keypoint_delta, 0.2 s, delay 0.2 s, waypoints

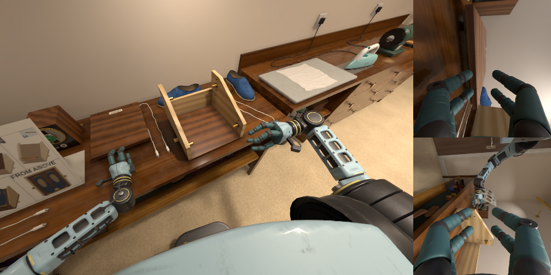R 169 405 292, -95 14 -26, -14 -99 -3, 32, tips 18 -24 131, 19 24 131, -19 24 131, -19 -23 131. L -379 530 309, -44 14 89, -5 -99 12, 32, tips 19 25 131, 19 -24 131, -19 -23 131, -19 24 131. Base. Camera 592, 0 80 60, 100 0 0

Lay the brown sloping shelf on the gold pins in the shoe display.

R500500500502505500500496501t500500499i500501500m500499500r500501499 L490503520495496499496505497t500501499i500500500m500500500r500500500 B500500499
